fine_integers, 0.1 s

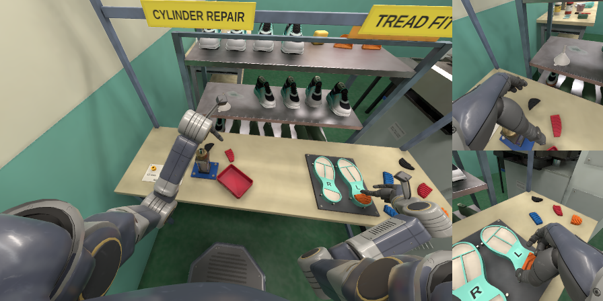R 425 -545 927, 48 22 -85, 42 -91 0, 32, tips 15 15 124, 15 79 125, 6 43 74, -10 40 66, -21 39 60. L 538 117 1073, 36 -34 -87, -70 -72 0, 96, tips 15 12 123, 21 -106 124, 4 -106 125, -13 -107 122, -28 -104 102. Base. Camera 107 7 1506, 61 7 -79, 12 -99 0
42468,-54451,92669,-28426,-6249,-8177,3171,1481,1468,12405,1508,7929,12487,617,4348,7427,-995,4012,6622,-2137,3897,5995,53830,11745,107284,26540,-10762,7140,9600,1506,1200,12308,2110,-10567,12423,396,-10621,12529,-1254,-10689,12155,-2814,-10440,10220,0,0,0

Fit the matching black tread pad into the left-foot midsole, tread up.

42510,-54428,92657,-28436,-6259,-8163,3188,1467,1495,12418,1512,7947,12488,615,4284,7430,-977,4015,6657,-2109,3900,6031,53879,11771,107267,26542,-10761,7132,9600,1501,1195,12310,2112,-10563,12425,394,-10616,12531,-1257,-10692,12153,-2815,-10437,10222,406,-216,476
